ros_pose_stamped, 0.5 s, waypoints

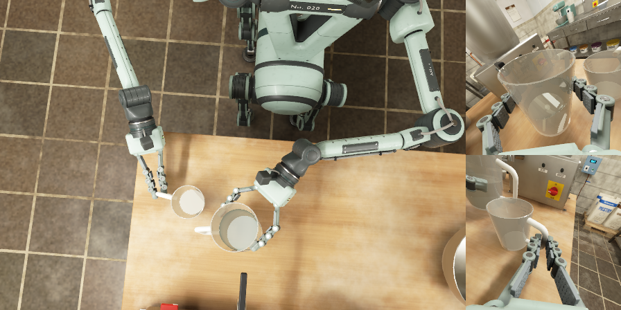R 617 -369 62, 89 24 -39, 26 -97 -1, 11. L 697 -158 126, 79 -58 -22, -62 -74 -26, 100. Camera 624 -177 969, -12 -1 -99, -8 100 0
right_pose: {position: {x: 0.6171, y: -0.3688, z: 0.0619}, orientation: {x: -0.825, y: -0.107, z: -0.549, w: 0.076}}
right_gripper: {position: 0.0106}
left_pose: {position: {x: 0.6968, y: -0.1584, z: 0.1261}, orientation: {x: 0.703, y: -0.342, z: 0.613, w: 0.111}}
left_gripper: {position: 0.1002}

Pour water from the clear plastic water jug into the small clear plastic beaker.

right_pose: {position: {x: 0.6171, y: -0.3689, z: 0.0613}, orientation: {x: -0.825, y: -0.110, z: -0.549, w: 0.071}}
right_gripper: {position: 0.0002}
left_pose: {position: {x: 0.6861, y: -0.1913, z: 0.1606}, orientation: {x: 0.686, y: -0.354, z: 0.633, w: -0.063}}
left_gripper: {position: 0.0909}
